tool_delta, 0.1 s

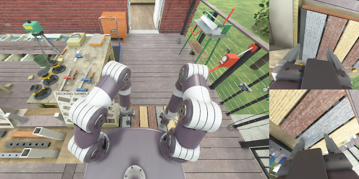R 227 783 231, 1 100 0, 50 -1 87, 70. L -58 766 266, 1 100 0, 100 -1 1, 94. Base. Head 0 55. Camera 880, 0 82 57, 100 0 0

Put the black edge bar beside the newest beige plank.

R517482500500500481500 L500500500500500500501 B500500500 E500500
